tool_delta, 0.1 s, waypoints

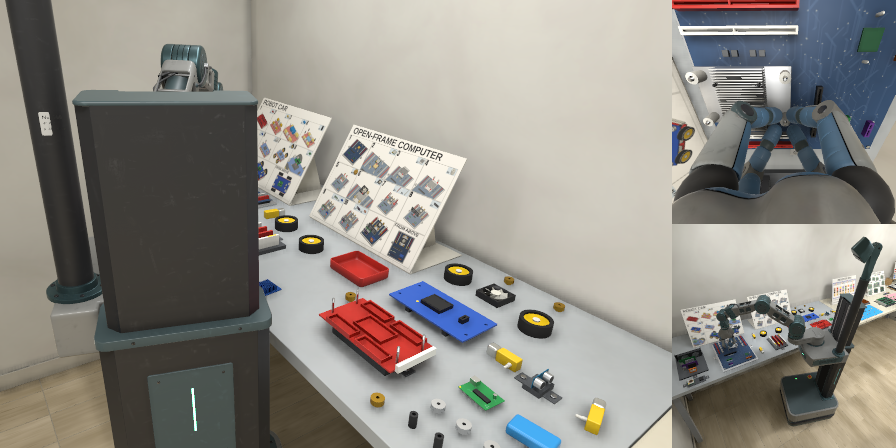R -364 493 1514, 0 100 0, -99 0 14, 16, tips 0 -16 157, 18 0 157, 0 19 157, -17 0 157. Base. Camera 558, 2 39 92, 100 -5 0

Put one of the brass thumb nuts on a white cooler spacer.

R502500467500500500501t500498500i500500500m500499500r499500500 B500500500
